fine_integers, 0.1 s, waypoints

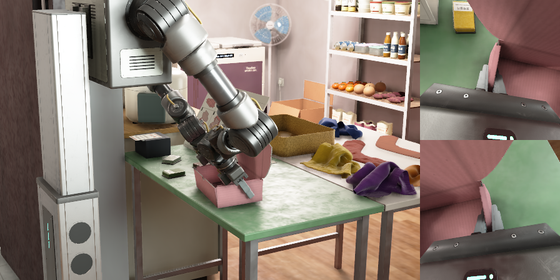R 451 -55 40, 57 -11 -82, -19 -98 0, 9. L 492 167 40, 57 -11 -82, -19 -98 0, 9. Base. Camera -597 -1702 707, 47 85 -24, 88 -48 0
45107,-5462,3994,29236,-2791,9298,881,49199,16662,3984,29255,-2832,9275,907,0,0,0

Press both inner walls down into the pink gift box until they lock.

45723,-6022,3949,29547,-1896,9248,683,48635,15972,3970,29474,-2059,9339,892,-10,0,5
